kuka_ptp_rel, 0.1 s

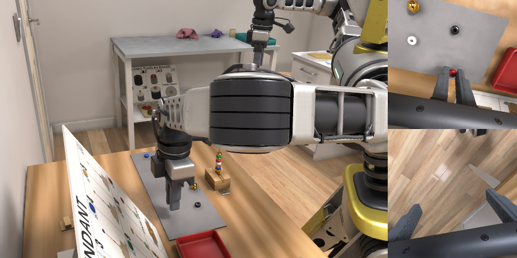R joints 1 107 14 124 112 -93 37, 308 -348 207, 0 0 -100, 0 100 0, 110. L joints 108 47 -124 111 94 -67 97, 413 212 42, 1 1 -100, -61 79 0, 12. Torso joints 410. Base. Camera 230 778 506, 22 -87 -44, -96 -26 4

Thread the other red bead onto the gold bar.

R: PTP_REL {A1 -0.03, A2 0.09, A3 0.07, A4 0.07, A5 0.07, A6 0.03, A7 0.08}
L: PTP_REL {A1 1.12, A2 -1.74, A3 1.71, A4 1.63, A5 1.39, A6 -1.26, A7 3.08}
L: GRIP(0.0)
